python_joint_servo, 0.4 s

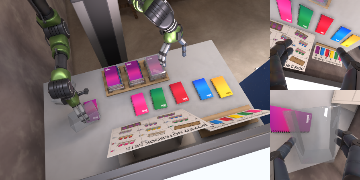R joints -1 -6 105 -7 -113 -18, 460 -220 113, 42 8 -90, 86 28 43, 94, tips 0 -56 146, 12 55 147, -12 55 147. L joints 0 -24 141 -39 -98 -78, 377 290 260, 47 0 -88, -22 97 -12, 107, tips 0 62 145, 12 -62 147, -12 -62 147. Torso joints 760. Base. Camera 755 26 881, -40 6 -91, 27 96 -6
right.servo_j([-0.010, -0.097, 1.836, -0.128, -1.969, -0.307])
right.gripper.move(0.094)
right.move_thumb(0.000, -0.056, 0.146)
right.move_index(0.012, 0.055, 0.147)
right.move_middle(-0.012, 0.055, 0.147)
left.servo_j([0.002, -0.411, 2.457, -0.680, -1.716, -1.370])
left.gripper.move(0.107)
left.move_thumb(0.000, 0.062, 0.145)
left.move_index(0.012, -0.062, 0.147)
left.move_middle(-0.012, -0.062, 0.147)
torso.move(0.760)
base.move(0.000, 0.000, 0.000)

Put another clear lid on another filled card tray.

right.servo_j([-0.158, -0.200, 1.987, 0.324, -1.973, 0.645])
right.gripper.move(0.079)
right.move_thumb(0.000, -0.044, 0.147)
right.move_index(0.012, 0.047, 0.147)
right.move_middle(-0.012, 0.045, 0.148)
left.move_thumb(0.000, 0.063, 0.145)
left.move_index(0.012, -0.061, 0.147)
